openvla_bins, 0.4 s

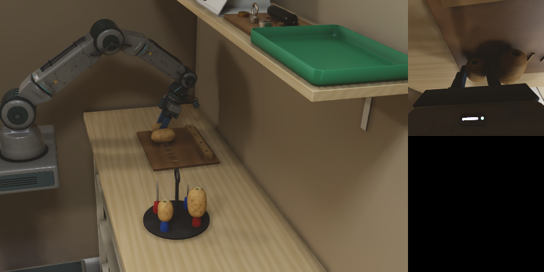R -170 -30 2009, -46 85 26, 29 42 -86, 41. Camera 875, 4 -90 -43

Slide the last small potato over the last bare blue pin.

121 89 86 132 174 114 80
